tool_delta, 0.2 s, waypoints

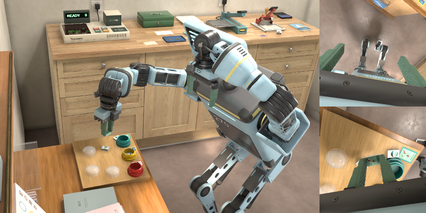R -177 851 1278, -8 99 6, 59 0 81, 27. L 179 626 1187, 0 100 0, -59 0 81, 110. Camera 934, 2 49 87, 100 -5 0

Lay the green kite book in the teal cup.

R447541501492499568498 L500500500
